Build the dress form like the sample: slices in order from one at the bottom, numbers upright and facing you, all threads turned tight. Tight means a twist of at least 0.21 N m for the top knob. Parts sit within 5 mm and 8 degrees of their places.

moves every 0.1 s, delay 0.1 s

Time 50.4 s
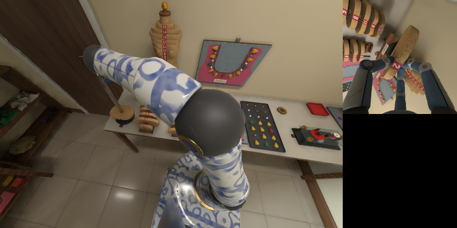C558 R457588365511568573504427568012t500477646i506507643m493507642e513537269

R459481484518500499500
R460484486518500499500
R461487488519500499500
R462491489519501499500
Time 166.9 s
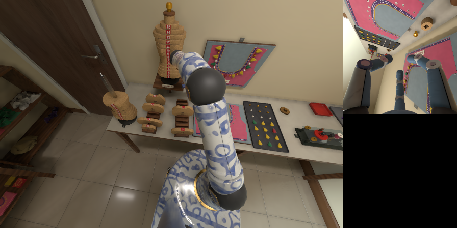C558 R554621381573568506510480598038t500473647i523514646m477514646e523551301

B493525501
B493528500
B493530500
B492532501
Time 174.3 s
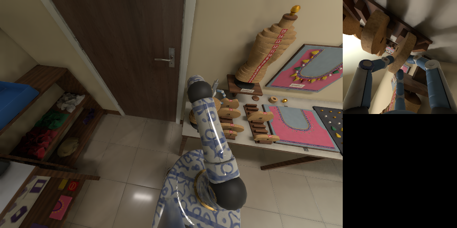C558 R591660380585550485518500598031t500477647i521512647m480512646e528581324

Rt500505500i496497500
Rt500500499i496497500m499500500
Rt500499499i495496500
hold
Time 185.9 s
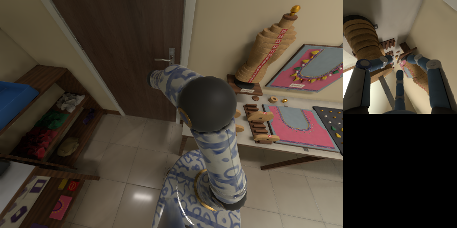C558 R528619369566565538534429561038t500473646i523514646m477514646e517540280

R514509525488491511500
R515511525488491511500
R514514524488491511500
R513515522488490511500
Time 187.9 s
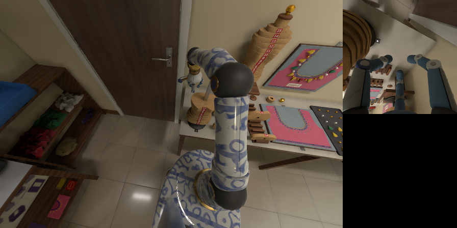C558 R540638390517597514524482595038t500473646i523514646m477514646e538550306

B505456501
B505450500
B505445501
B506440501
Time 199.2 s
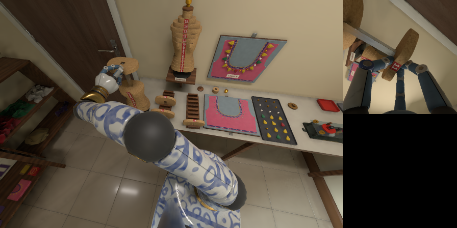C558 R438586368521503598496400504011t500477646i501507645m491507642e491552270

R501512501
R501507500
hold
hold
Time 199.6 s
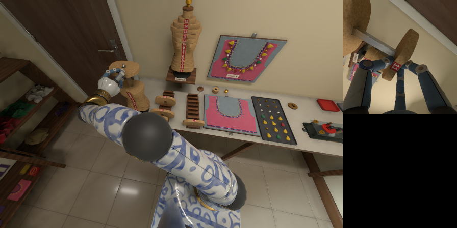C558 R438590368521503598496400504011t500477646i501507645m491507642e489554270

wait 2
Rt500514494i489489491m511493493
R501500500t500499500i499500500m501500500
Ri501500500m499500500
R500501500t500499500i501501500m499501500
Rt500499499i501501499m499501499
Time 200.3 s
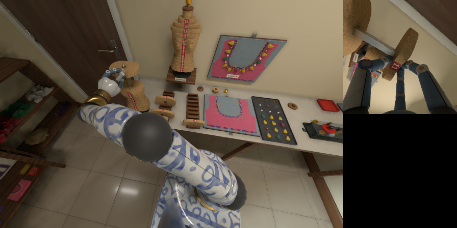C558 R438590368521503598496400504015t500474647i503508646m490508643e490554270

R500501501t500498499i502501499m498501499
R501504500500500501500t500493500i511503500m492504502
R501509500t500493500i517505501m490504503
R500517500501500501500i517505501m490504503
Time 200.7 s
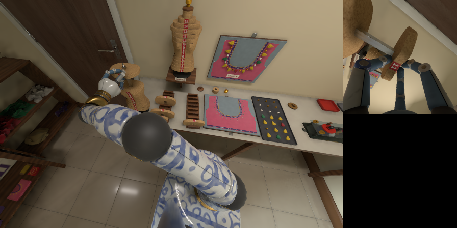C558 R439592368521503598497400504024t500470646i508509645m486510643e489554271

R500523500502500501500t500498500i512504501m494502502
R500527500502500501500m496502502
R500527499502500502500
R500521499t500501500
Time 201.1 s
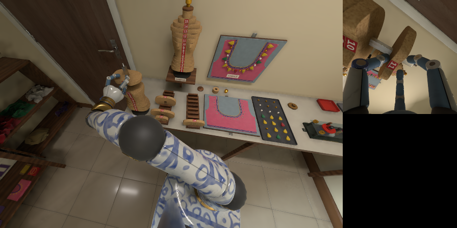C558 R438602368521501598499400501042t500466646i522514646m478513646e486558272

R500514500i501500500
R501507500t500502500
hold
hold
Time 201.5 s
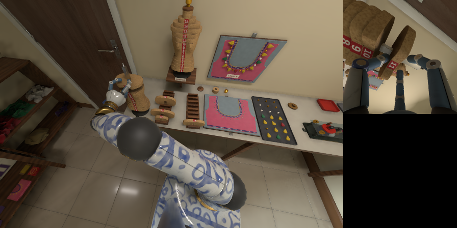C558 R439608368521500598499400500042t500466646i523514646m477514647e483562272

R500499500
hold
hold
Rt500502500
hold
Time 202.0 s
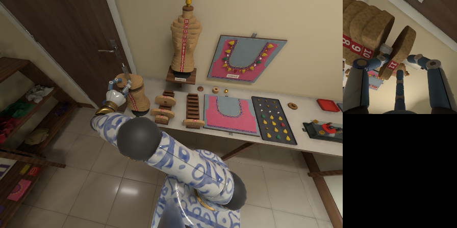C558 R438608368521500598499400501042t500467647i523514646m477514647e483561272

hold
R499500493
R497501486
R496502482
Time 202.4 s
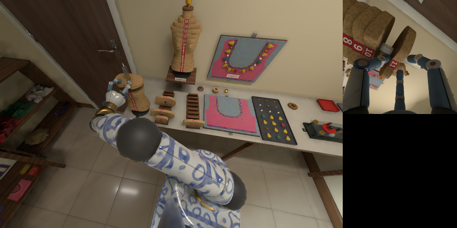C558 R438608366521500598500400501042t500468647i523514646m477514647e483561272

R497503481
R500501485498501501500t500499500
R503498490495501502500t500499500
R508496494491502502500t500501500
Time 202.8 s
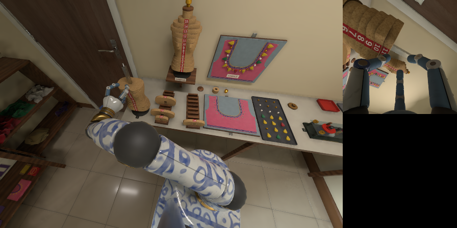C558 R437608358521504598501400504042t500467647i523514646m477514647e484559268

R513494496487503502500t500503500
R517493498484503503500t500504500
R519494500482503504500t500504500
R520495502482503504500
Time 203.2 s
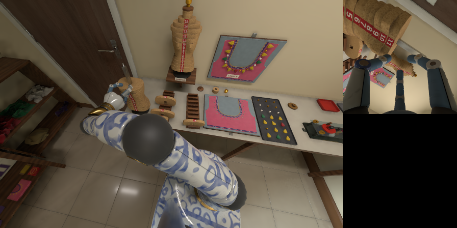C558 R443607357524523594505403523040t500471647i524514646m477514647e490552269

R521496505482503504500
R524498508482502504500
R526500512482502504500
R527503515482501504500
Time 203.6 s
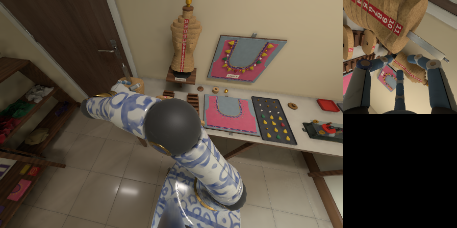C558 R453607359525549584511413548038t500473647i524514646m477514647e502544271

R529506519482501504500
R531510522482500505500
R532513524482500505500
R533517524482499505500
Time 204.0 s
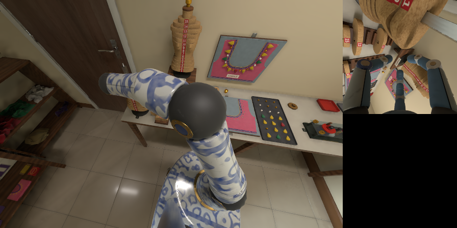C558 R466611368521571567517430569038t500473647i524514646m477514647e512540277

R532521524483499505500
R531524523483499505500
R529527521482498505500
R527530518482497506500
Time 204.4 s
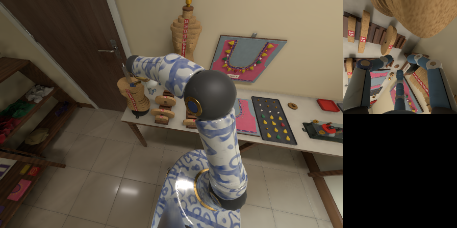C558 R479621377515588546520452585038t500473647i524514646m477514647e519542287

R524532516483497506500
R520535515483498505500
R516539515483498504500
R510540513484498504500
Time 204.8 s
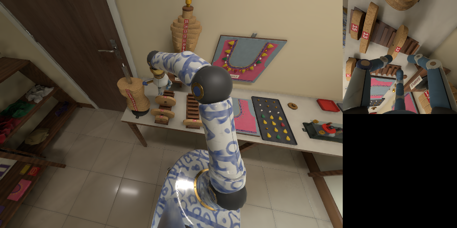C558 R489636383506598521520478595038t500473647i524514646m477514647e526550302

R505538512485498504500
R501530509489498503500
R499521506493499502500
R499510503497500501500
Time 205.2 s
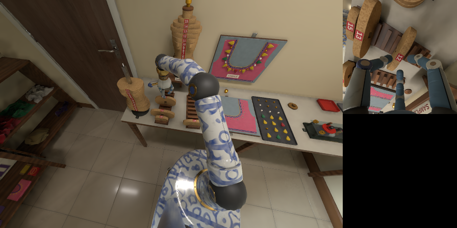C558 R490652388500600501518499598038t500473647i524514646m477514647e527569317

R501503501499500500500
hold
hold
hold
R500506500
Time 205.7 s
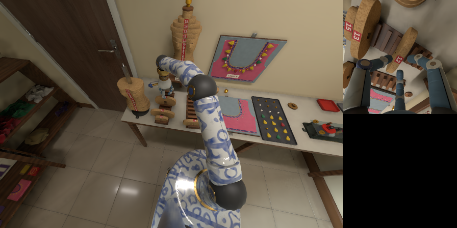C558 R490653388500600500518500598038t500473647i524514646m477514647e527570318

R499512500
R500514500
R500513500
R500507500
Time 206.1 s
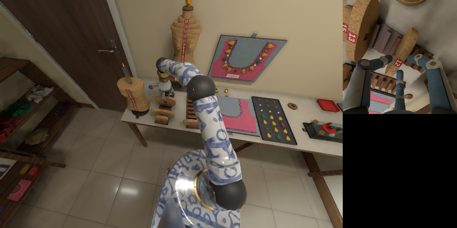C558 R490657388500600500518500598038t500473647i524514646m477514647e526571319

R500502500
hold
hold
R500501500t500505500i496497500m504497500
hold
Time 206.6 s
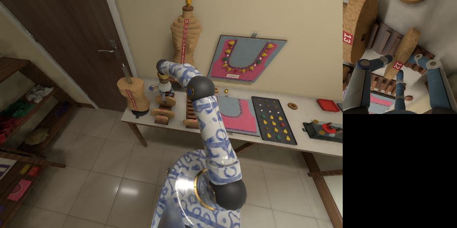C558 R490659388500600500518500598038t500473647i524514646m477514647e526572319

R500501500t500505500m505497500
Rt500505500i496498500m505497500
R500501499t500501500i496498500m502499500
Ri496497500m500500499
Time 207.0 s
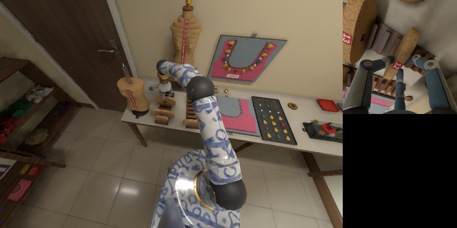C558 R490659388500600500518500598029t500478647i520512647m481511647e526572320

Ri496497500
Ri495497500
Rt500500499i495496499
Rt500507498i494495497m506496498
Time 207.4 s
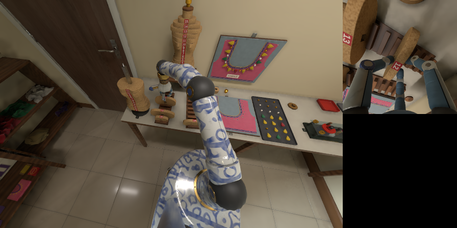C558 R490660388500600500518500598027t500477647i516510647m482511646e526572320

Rt500517493i483489489m517489491
Rt500525487i474483479m527484482
Rt500526485i474482478m525484481
Rt500528484i483482485m517484487
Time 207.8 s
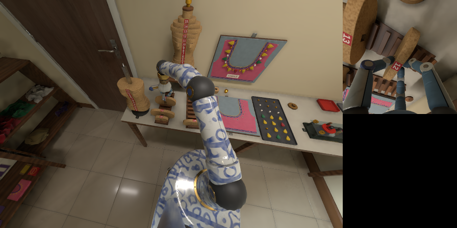C558 R490660388500600500518500598013t500478647i505509643m492509642e526572320

R500498501i485482486m518484485
R500490501t500526486i485481486
R500481501i486481486
R500471503501501500500
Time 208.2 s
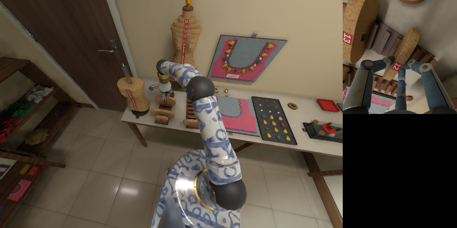C558 R490658388500600500518500598012t500479646i505509642m494509642e526572319

R498463505502501500500i487480487
R493457508504502500500i481483483
R488452512507503500500
R484452514510503500500
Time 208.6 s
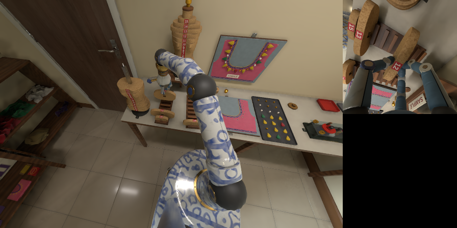C558 R489643391500600503520497598012t500479646i505509642m494509642e525568317

R481454515513504500500
R478454515515504500500
R475455514516504500500
R474456511517504499500
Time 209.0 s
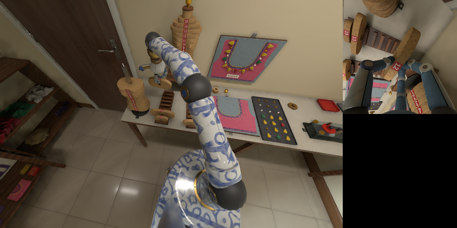C558 R481622398500598521525479595012t500479646i504509642m494509642e519566313

R472457507518504498500
R473458500518503498500
R473460495518503497500
R474461489519502496500
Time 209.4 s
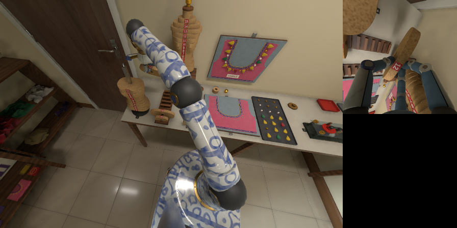C558 R469603401504589545529456585012t500479646i504509642m494509642e511562306

R474465485518501495500
R477468480518501494500
R478472477518501494500e491482470
R480476475517500494500
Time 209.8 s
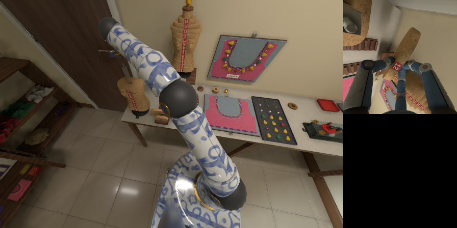C558 R458587396512573568527432568012t500479646i504509642m494509642e505555294

R482480474517500493500
R484485474517499493500
R486489475517499493500
R488492476517499493500
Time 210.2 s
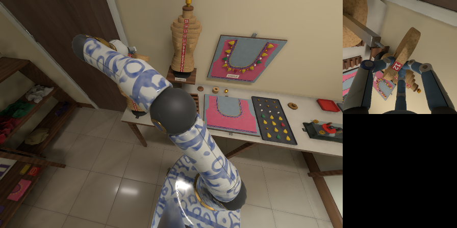C558 R450578385518551584519414548012t500479646i504509642m494509642e502548281

R488496477517499493500
R488501478517499494500
R488504480517498494500
R488507482516498494500
